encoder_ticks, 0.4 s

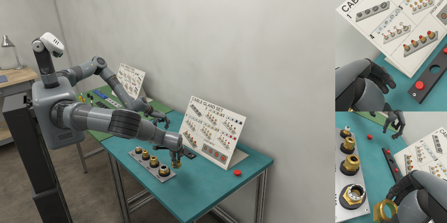R joints 77 80 -110 116 92 -14 -14, 511 -227 110, 0 -1 -100, 55 83 -1, 38, tips 17 19 124, 26 74 125, 6 74 124, -14 43 57. L joints 81 57 -120 103 20 -37 109, 598 150 93, 2 -1 -100, -100 9 -2, 41, tips 17 -18 124, 26 -75 125, 6 -76 125, -13 -40 67. Torso joints 803. Base. Camera 68 -1247 959, 34 82 -45, 90 -42 -9
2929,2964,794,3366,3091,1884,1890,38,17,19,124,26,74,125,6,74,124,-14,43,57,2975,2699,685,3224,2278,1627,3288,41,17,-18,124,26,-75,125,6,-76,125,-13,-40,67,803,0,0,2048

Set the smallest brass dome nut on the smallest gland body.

2854,2972,812,3454,2637,1880,2314,24,18,36,120,25,65,123,6,66,122,-13,42,58,2969,2687,687,3108,2414,1609,3311,41,17,-17,124,26,-76,125,6,-76,125,-13,-40,67,802,0,0,2048
